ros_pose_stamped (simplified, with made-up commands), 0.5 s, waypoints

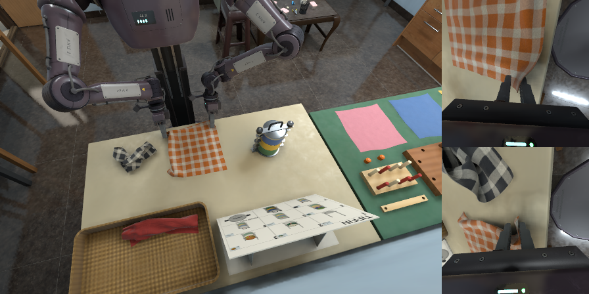R 241 -87 24, 47 0 -88, -88 0 -47, 16. L 236 142 25, 47 -9 -88, -88 0 -47, 16. Base. Camera 838 35 844, -49 13 -86, 24 97 1
right_pose: {position: {x: 0.2414, y: -0.0867, z: 0.0241}, orientation: {x: -0.686, y: 0.686, z: -0.172, w: 0.171}}
right_gripper: {position: 0.0157}
left_pose: {position: {x: 0.2356, y: 0.1425, z: 0.0245}, orientation: {x: -0.678, y: 0.694, z: -0.199, w: 0.140}}
left_gripper: {position: 0.0160}
base: {forward: 0.0000, left: 0.0000, turn_left: 0.000}

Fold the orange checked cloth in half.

right_pose: {position: {x: 0.2302, y: -0.0901, z: 0.0235}, orientation: {x: -0.686, y: 0.686, z: -0.172, w: 0.171}}
left_pose: {position: {x: 0.2241, y: 0.1443, z: 0.0252}, orientation: {x: -0.678, y: 0.693, z: -0.200, w: 0.141}}
left_gripper: {position: 0.0153}
base: {forward: -0.0002, left: 0.0000, turn_left: 0.000}
